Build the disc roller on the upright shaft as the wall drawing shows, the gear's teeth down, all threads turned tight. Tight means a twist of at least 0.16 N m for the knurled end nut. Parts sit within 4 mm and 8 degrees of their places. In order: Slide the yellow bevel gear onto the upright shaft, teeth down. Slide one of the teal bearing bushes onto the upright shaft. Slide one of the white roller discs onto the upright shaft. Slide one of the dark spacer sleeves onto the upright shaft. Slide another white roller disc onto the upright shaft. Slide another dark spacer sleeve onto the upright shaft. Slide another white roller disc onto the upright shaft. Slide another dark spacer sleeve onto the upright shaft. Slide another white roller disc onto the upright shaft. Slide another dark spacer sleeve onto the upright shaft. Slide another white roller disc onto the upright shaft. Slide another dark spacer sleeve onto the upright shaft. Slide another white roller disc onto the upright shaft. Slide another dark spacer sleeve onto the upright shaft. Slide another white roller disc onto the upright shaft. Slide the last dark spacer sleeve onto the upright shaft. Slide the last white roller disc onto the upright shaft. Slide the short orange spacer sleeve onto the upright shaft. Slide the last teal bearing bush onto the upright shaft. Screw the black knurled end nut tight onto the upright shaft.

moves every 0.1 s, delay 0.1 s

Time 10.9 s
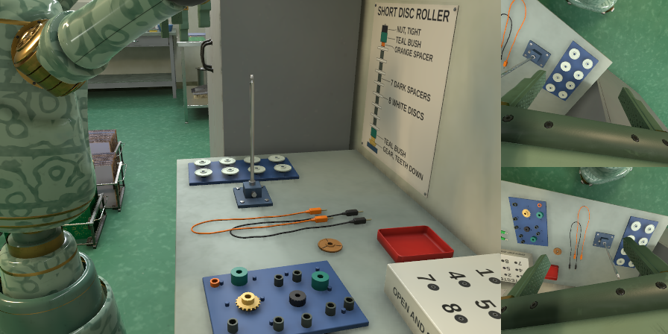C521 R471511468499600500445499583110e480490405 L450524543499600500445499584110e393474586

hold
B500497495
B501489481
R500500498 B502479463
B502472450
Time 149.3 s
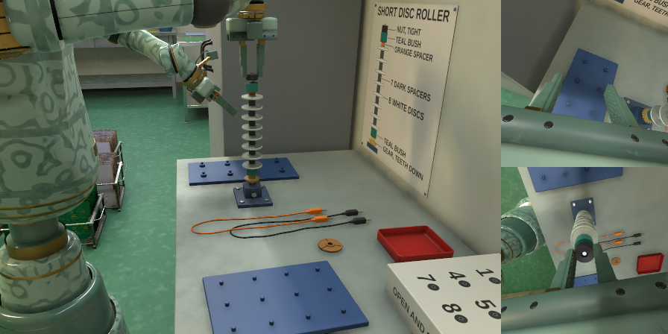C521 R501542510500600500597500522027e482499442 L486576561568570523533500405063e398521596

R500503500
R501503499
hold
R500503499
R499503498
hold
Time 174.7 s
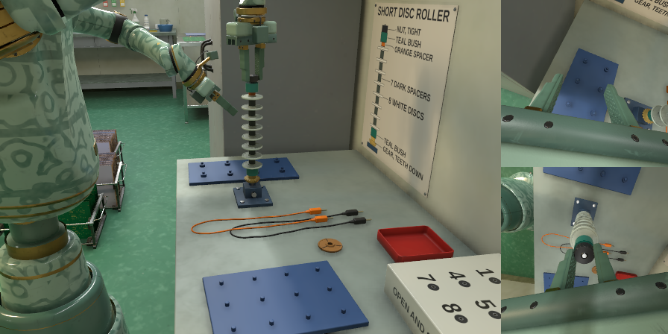C521 R501544510500600501586500551027e476477443 L486576561568570523533500405063e398521596

R500498499500505499500
hold
hold
R500498499500499499511
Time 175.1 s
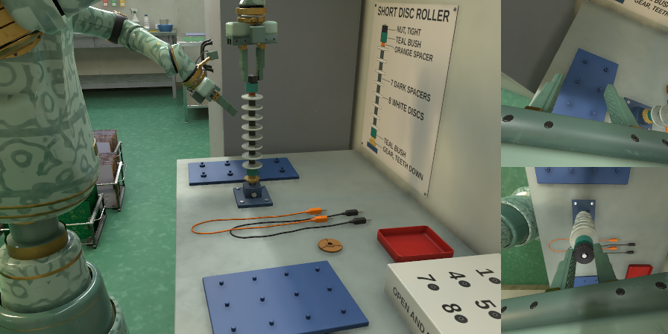C521 R501544510500600501592500538027e475477443 L486576561568570523533500405063e398521596

hold
hold
R499500500500500500500
R499500500500497500500
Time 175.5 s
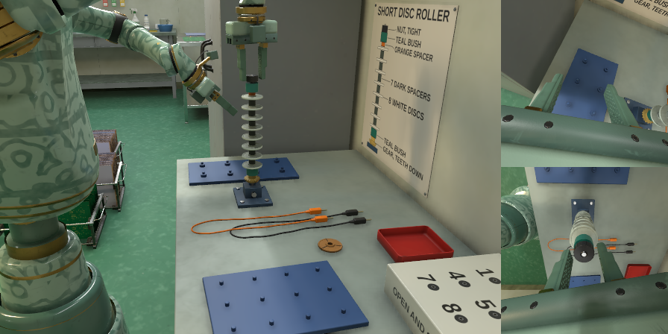C521 R501544509501600501592499539038e475476443 L486576561568570523533500405063e398521596

R499500500500483500500
R500500499499468500500
R500500499499457500500
R499500500499451500500
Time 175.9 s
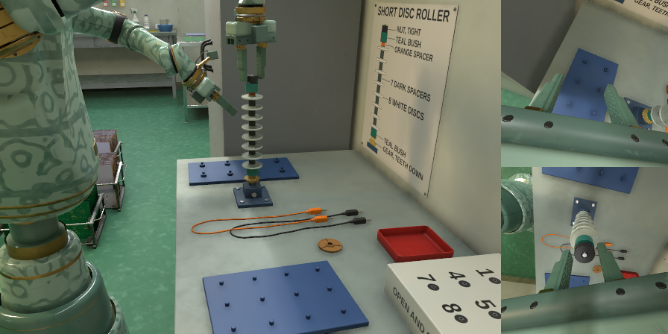C521 R501544509501600501579499561038e476478442 L486576561568570523533500405063e398521596

R499500500499450501500
R499500500499449501500
R499500500500450500500e505510498
R499500500500449500500
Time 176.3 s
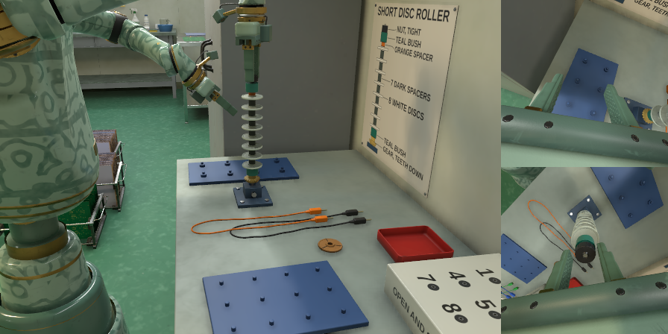C521 R501544509500600501516499599038e479484441 L486576561568570523533500405063e398521596

R499500500499449500500
R500500500499449500500
R500499500499449500500
R499500499499450500500
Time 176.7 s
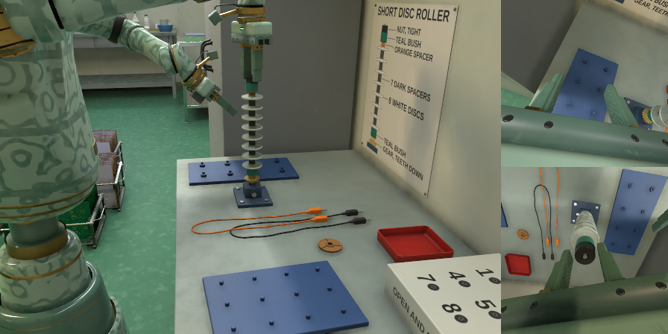C521 R501544510500600501441499581038e481490440 L486576561568570523533500405063e398520596

R499500499500450500500
R499500500500449500500
R499500500499449500500
R499500500499449500500
